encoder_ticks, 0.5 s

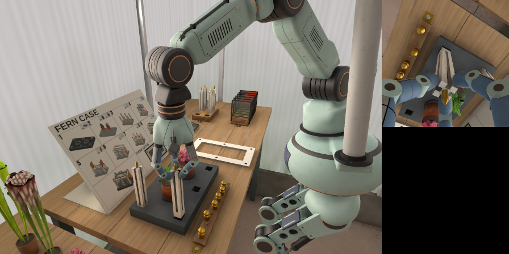R joints -57 37 76 -9 62 62, 315 491 182, 1 -1 -100, 100 -2 1, 22, tips 0 -18 146, 17 10 146, -17 10 146. Torso joints 250. Base. Camera 99 879 504, 37 -83 -42, -92 -40 -2
1401,2471,2916,1944,2755,2753,22,0,-18,146,17,10,146,-17,10,146,250,0,0,2048

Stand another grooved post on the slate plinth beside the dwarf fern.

1406,2471,2954,1945,2700,2748,7,0,-16,145,9,8,143,-9,7,143,250,0,0,2048
